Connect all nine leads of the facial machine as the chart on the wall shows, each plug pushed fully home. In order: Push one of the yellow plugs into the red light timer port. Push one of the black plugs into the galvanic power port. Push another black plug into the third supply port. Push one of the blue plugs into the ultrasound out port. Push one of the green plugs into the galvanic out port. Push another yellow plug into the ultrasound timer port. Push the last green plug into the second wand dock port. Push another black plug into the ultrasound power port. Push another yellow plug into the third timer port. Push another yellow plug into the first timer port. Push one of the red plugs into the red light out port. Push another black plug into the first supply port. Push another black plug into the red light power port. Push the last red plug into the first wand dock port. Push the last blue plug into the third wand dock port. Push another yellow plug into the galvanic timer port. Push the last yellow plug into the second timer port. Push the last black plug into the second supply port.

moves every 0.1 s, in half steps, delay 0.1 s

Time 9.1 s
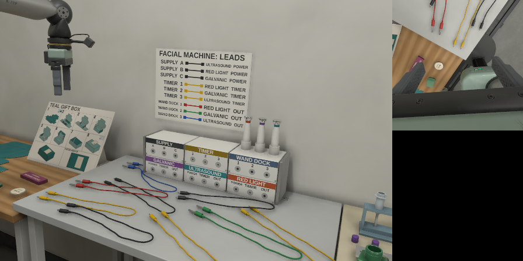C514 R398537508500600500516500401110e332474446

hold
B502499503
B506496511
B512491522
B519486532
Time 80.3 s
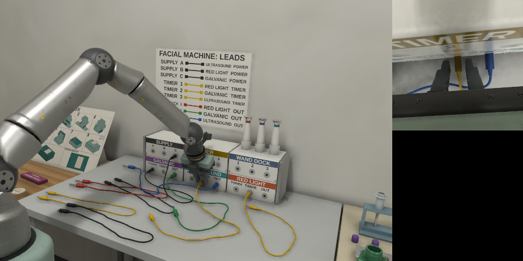C514 R511618535520589541589500455024e432513481

R483462463497484501500e487462473
R474464446497476501500e495456459
R470474431497470501500
R465486421497468501500
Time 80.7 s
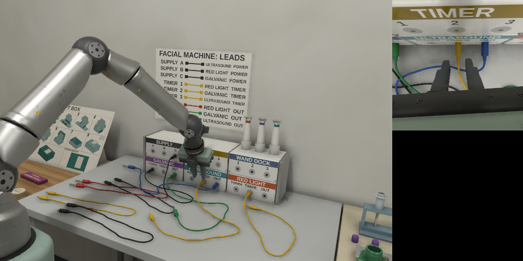C514 R507611527516589542593500464024e430505475

R467494417495468502500
R466498419495466502500
R466500419497466501500
R465502416497468501500e503476462
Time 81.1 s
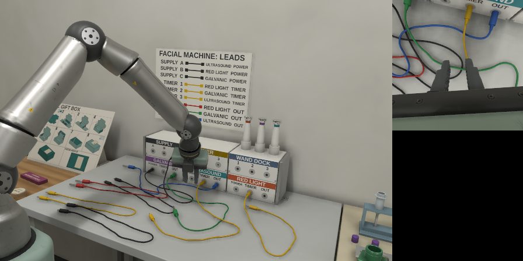C514 R500609510505591542599500489024e431497463

R465504416496468500500
R468508424496468500500
R475512434497474501500
R481520451497480501500
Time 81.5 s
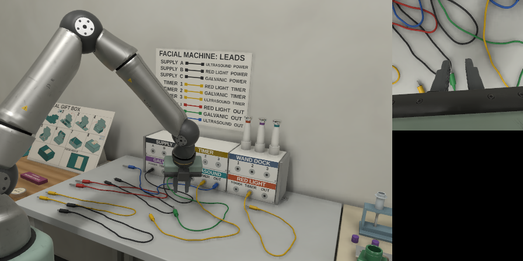C514 R492609492495592540599500514024e432492455

R490524472
R495520487498496499500
R498510495
hold
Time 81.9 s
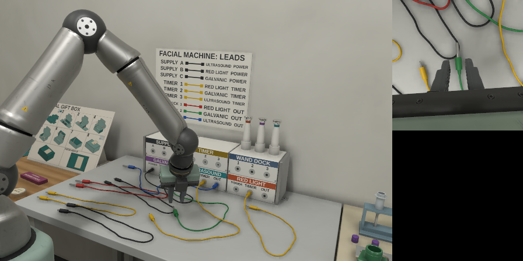C514 R489614484491592538597500523024e435493453

hold
R502518501499500502500
R502536501
R504542502
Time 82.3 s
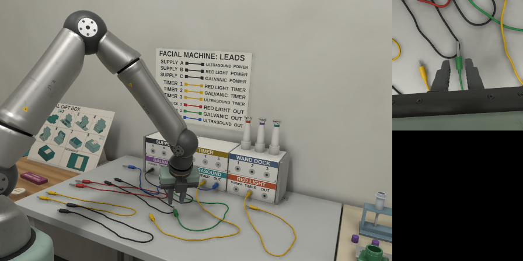C514 R489617484490592538597501524024e437495454

R502538501
R500528500
R500514500e505508509
R500504500e500504506
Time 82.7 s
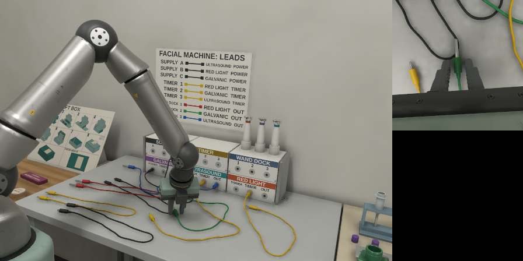C514 R490624484490592538597501524024e441498455

R500502500e499502502
hold
R500500500500500500476
hold
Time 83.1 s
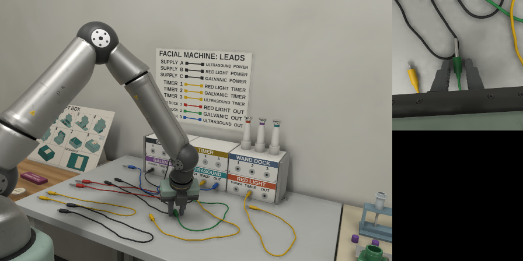C514 R490624484490592538597501523024e441498456

hold
hold
R500498500
R500496500
R502490501
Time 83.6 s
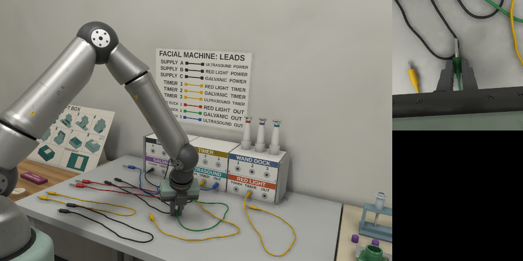C514 R490624484490592538597501523012e440498456

R504478502
R510464502500504500500
R521448507500514500500
R542444513500522500500
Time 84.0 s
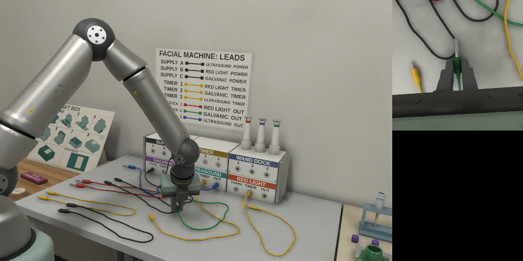C514 R491619485491592538597500522012e438496455

R569448522500528500500
R588458528500532500500
R596466531500534500500e516526528
R598472529501534498500e521532533
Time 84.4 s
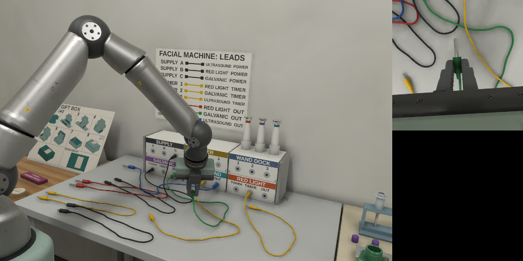C514 R505608489498592539600501502012e437496456

R598476529501534498500
R598478529501534498500
R599478532501534498500
R590482533501532498500
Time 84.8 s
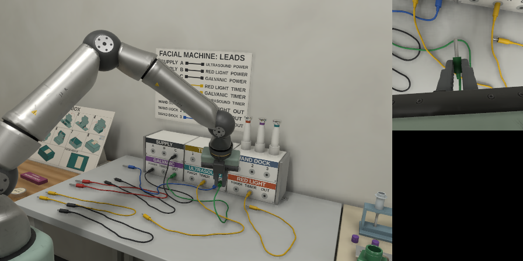C514 R529602496510592537596500473012e445507464

R576490531500528500500
R558498528500520500500
R539508527501510498500
R520508519501504498500
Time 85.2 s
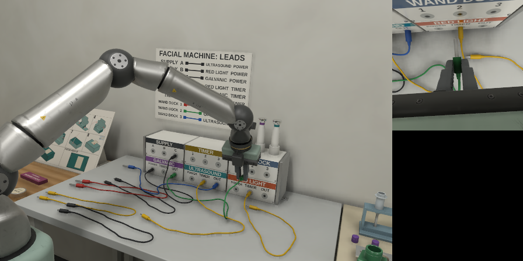C514 R545600503516592534590501456012e451517468

hold
R499500502
hold
hold
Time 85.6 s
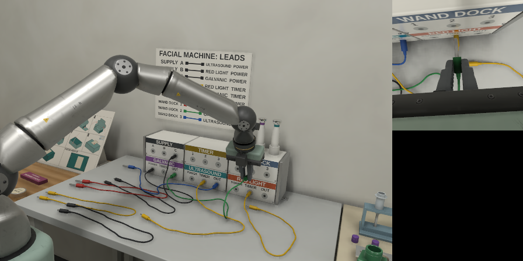C514 R546601505517592535589500455012e452518468

R504500510
R507498520501502498500
R509500521
R508498516
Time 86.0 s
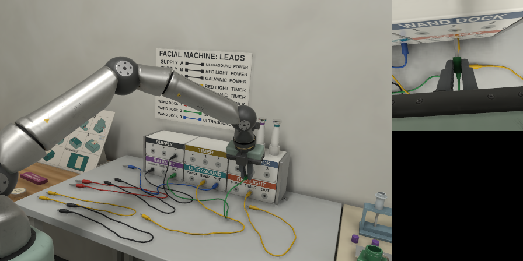C514 R547601508518592535589500454012e452519469

R509500515
R508500516e505518509
R508500516e505518509
R508500516e506516507
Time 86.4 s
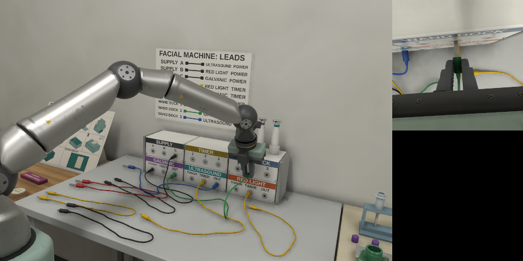C514 R549601511518592535589500454012e454523471

R508500516
R511500522
R511500522
R512500524
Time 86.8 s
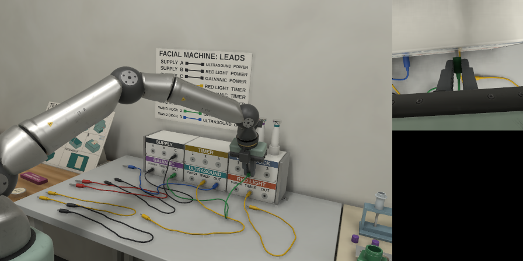C514 R550601513518592534589500454012e455525471

R512500524
R512500524
hold
R509500519
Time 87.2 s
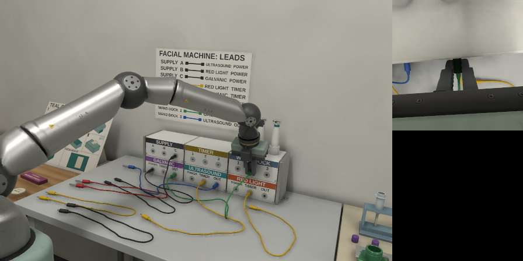C514 R551601516517593533589500454013e457529472

R504500510
R500500500
R498500499
hold
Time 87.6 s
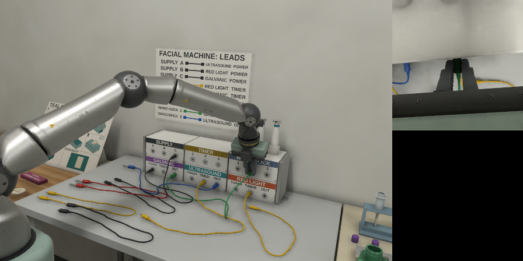C514 R551601516518592534589500454013e456527472

hold
R500500500502498501511
R499500502
R500498500500500500500
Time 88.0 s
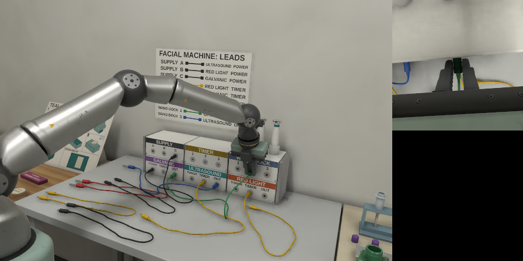C514 R551601516518592535589500455024e456527471

R499494497
R497482492
R489468489500498500500
R466462493500490500500
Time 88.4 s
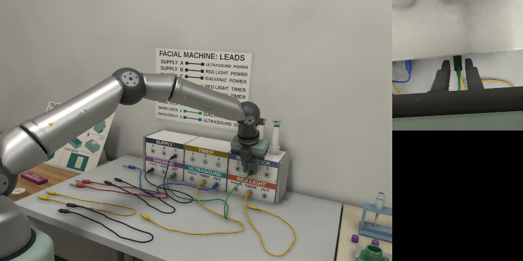C514 R550597514518592535589500455024e455524471

R441462502500480500500
R419474512502472501500
R405488521502468501500e445446501
R400498528500466500500
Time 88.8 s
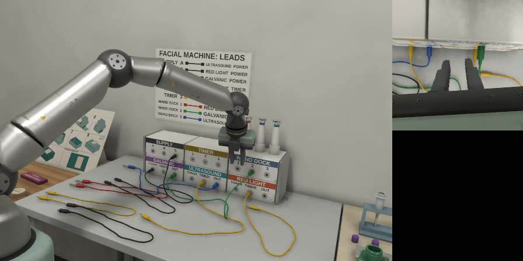C514 R534591517511592539596500473024e444511470

R399502530501466498500
R401502526502466501500
R400502528502468501500
R399504530500468500500e456470497
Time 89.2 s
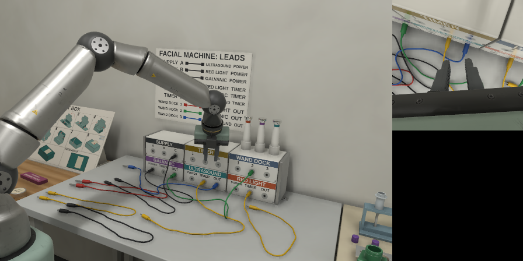C514 R511592523501591542600499499024e434502468

R400502528500466500500e458476498
R400502528501466503500e464478494
R400502528501468503500e466478493
R400502528502468501500e466480494
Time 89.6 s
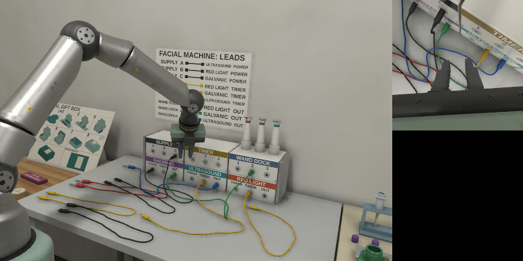C514 R492592529491591541598500521024e427498467

R400502528502466501500
R401502526499466502500
R400502528499466502500
R400504528502468501500
